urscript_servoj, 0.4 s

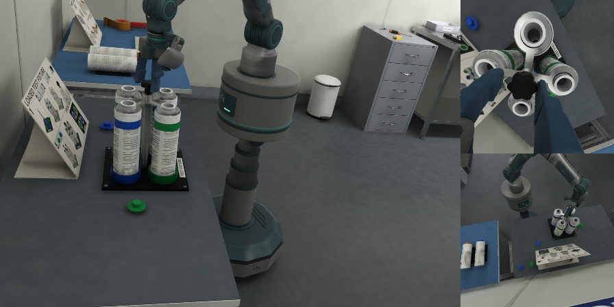R joints -27 39 79 0 61 5, 606 289 1075, 1 0 -100, -37 93 0, 59. Torso joints 254. Base. Camera 1080 1515 1584, -48 -74 -48, -87 47 15
servoj([-0.4653, 0.6886, 1.3748, -0.0002, 1.0635, 0.0812])
rq_move(88)
set_torso([0.254])
set_base([0.000, 0.000, 0.0000])

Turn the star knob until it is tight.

servoj([-0.4515, 0.6356, 1.4728, 0.0017, 1.0210, -0.8571])
